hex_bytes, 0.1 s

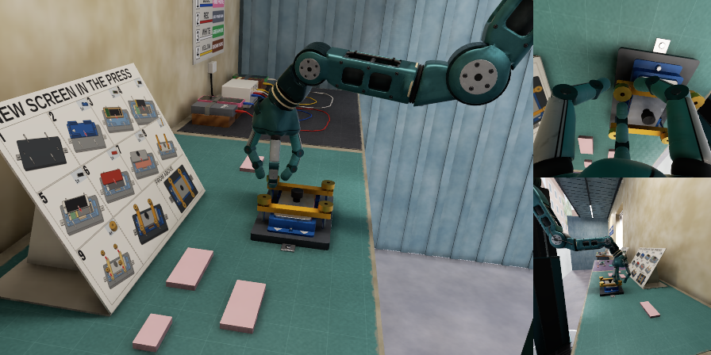R 32 342 866, 0 100 0, 85 0 -52, 39, tips 0 -28 153, 24 14 153, -24 14 153. Base. Camera 408, 2 37 93, 100 -5 0

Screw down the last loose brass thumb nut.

800800800800800800C1180081C8037DE7EB7FF8277EC800800800800
